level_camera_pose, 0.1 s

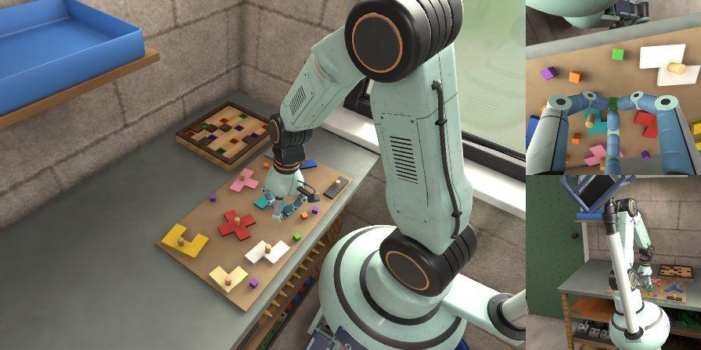R 91 691 587, 2 100 -7, -97 0 -24, 13, tips 0 -15 133, 13 7 133, -12 7 132. Base. Camera 737, 5 69 72, 100 -7 0
R523673397502600493403500476013t500500500i500500500m500500500 B500500500

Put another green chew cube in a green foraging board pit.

R514671409502600493404500472000t500502499i496497497m503498498
